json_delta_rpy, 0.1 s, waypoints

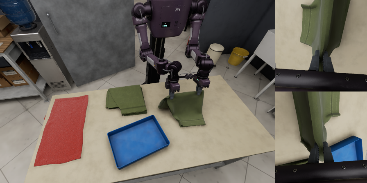R 595 -97 183, 27 0 -96, 96 -1 27, 10. L 593 95 182, 27 0 -96, -96 0 -27, 8. Base. Camera 1075 -408 867, -63 11 -77, 17 98 0

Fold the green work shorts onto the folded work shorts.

{"right": {"position": {"x": -3.7, "y": -0.4, "z": 62.1}, "rotation": {"roll": -0.4, "pitch": -6.8, "yaw": 0.1}, "grip": 0.06}, "left": {"position": {"x": -2.1, "y": -0.4, "z": 62.7}, "rotation": {"roll": 0.0, "pitch": -6.8, "yaw": -0.5}, "grip": 0.04}, "base": {"forward": 0.0, "left": 0.2, "turn_left": 0.0}}
